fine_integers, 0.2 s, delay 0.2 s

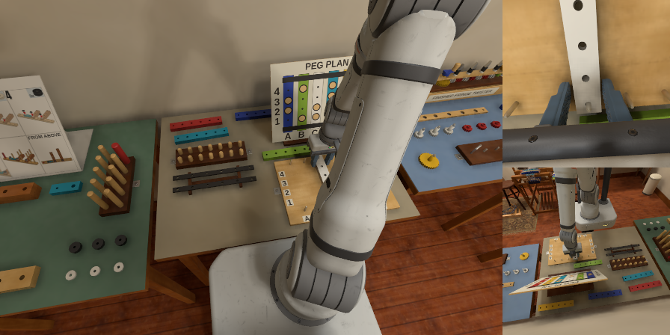R 410 -162 16, -1 0 -100, 1 100 0, 37. Base. Camera -7 138 675, 55 -9 -83, -16 -99 0
40980,-16192,1628,-83,-31338,14,3701,0,0,0

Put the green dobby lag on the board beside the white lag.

41154,-15946,3585,394,-31328,19,4201,-1,0,0
